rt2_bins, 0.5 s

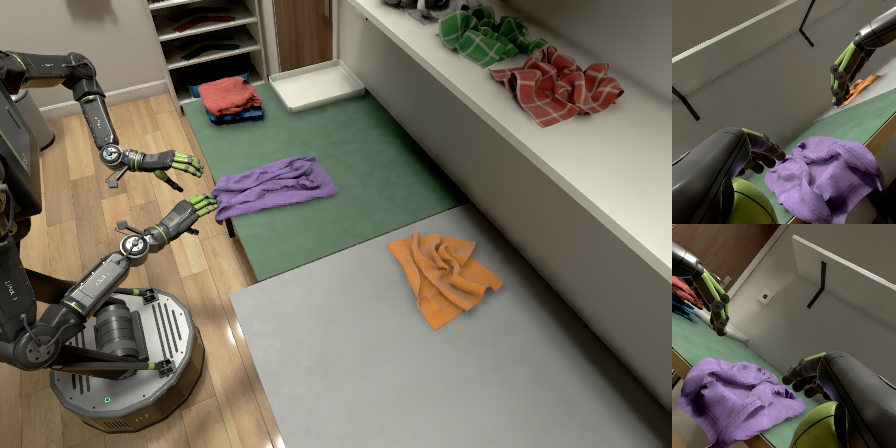R 416 -83 858, 62 32 -72, 65 31 69, 88, tips 15 -5 125, 21 98 125, 4 98 125, -13 99 122, -28 99 105. L 414 80 853, 60 -32 -73, -65 34 -68, 88, tips 15 4 125, 21 -98 125, 4 -98 125, -12 -99 122, -28 -99 105. Base. Camera 398 -1005 1803, 28 59 -76, 90 -43 0

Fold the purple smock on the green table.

0 119 149 101 141 101 139 22 128 128 128 128 128 128 128 128 128 128 128 128 128 128 128 120 119 101 113 100 121 22 128 128 128 128 128 128 128 128 128 128 128 128 128 128 128 128 128 128
